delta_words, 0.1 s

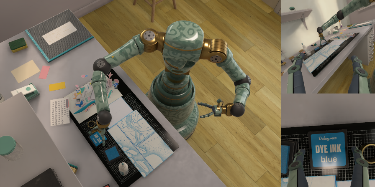R -210 1337 492, -27 94 -21, -61 0 80, 83, tips 0 -50 96, 0 49 97. L 291 1205 581, -100 7 3, 5 41 91, 83, tips 0 50 96, 0 -49 97. Camera 1364, 0 87 49, 100 0 0

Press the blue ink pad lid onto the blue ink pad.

R down 9 L right 0
